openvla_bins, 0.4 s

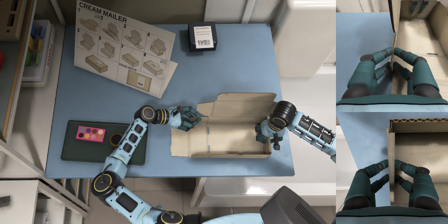R 384 98 1335, 1 42 91, -100 -1 1, 3, tips 19 -10 128, 19 9 127, -19 9 127, -19 -10 128. L 111 28 1370, 89 6 44, 12 92 -37, 0, tips 18 9 129, 19 -4 130, -19 -6 129, -19 7 130. Base. Camera 2159, 0 -41 -91

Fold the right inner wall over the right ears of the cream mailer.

129 127 127 128 128 128 7 128 117 132 128 144 136 128 144 136 128 108 139 128 128 128 128 128 128 0 128 128 128 128 128 128 128 128 128 128 128 128 128 128 128
